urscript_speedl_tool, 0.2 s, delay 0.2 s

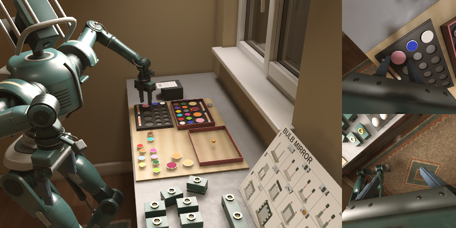R -294 559 681, 0 100 0, -21 0 -98, 110. L -161 822 1668, -1 100 0, 79 1 -62, 45. Base. Camera 878, -2 48 88, 100 3 0

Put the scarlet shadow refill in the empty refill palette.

speedl(in_tool([0.000, 0.000, 0.000, 0.00, 0.00, 0.00]), a=5) # right
rq_move(0) # right
speedl(in_tool([-0.189, 0.131, -0.013, 0.00, 0.01, -0.23]), a=5) # left
rq_move(158) # left
set_base([0.000, 0.000, 0.00])
